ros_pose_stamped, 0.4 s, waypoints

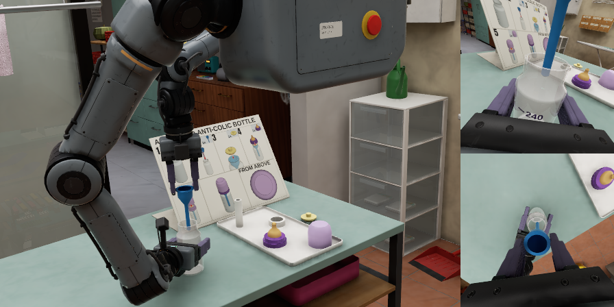R 355 85 228, -1 0 -100, -44 -90 0, 44. L 365 70 67, 57 -81 -14, -82 -58 0, 65. Base. Camera -696 661 654, 79 -54 -28, -58 -81 -6
right_pose: {position: {x: 0.3546, y: 0.0849, z: 0.2275}, orientation: {x: 0.974, y: -0.226, z: -0.003, w: 0.002}}
right_gripper: {position: 0.0440}
left_pose: {position: {x: 0.3654, y: 0.0701, z: 0.0674}, orientation: {x: 0.670, y: -0.348, z: 0.583, w: 0.301}}
left_gripper: {position: 0.0652}
base: {forward: 0.0000, left: 0.0000, turn_left: 0.000}

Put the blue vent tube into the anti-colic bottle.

right_pose: {position: {x: 0.3538, y: 0.0861, z: 0.1614}, orientation: {x: 0.974, y: -0.226, z: -0.001, w: 0.001}}
right_gripper: {position: 0.0403}
left_pose: {position: {x: 0.3652, y: 0.0702, z: 0.0674}, orientation: {x: 0.670, y: -0.348, z: 0.583, w: 0.301}}
left_gripper: {position: 0.0554}
